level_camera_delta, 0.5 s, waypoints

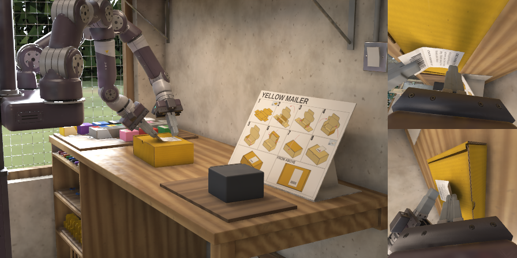R -149 363 1961, 65 70 29, -64 71 -29, 0. L -71 362 1991, 27 82 -51, 90 -3 43, 0. Base. Camera 1316, 0 17 98, 100 0 0

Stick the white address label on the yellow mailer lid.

R500500500500500500499 L500513499500500499501
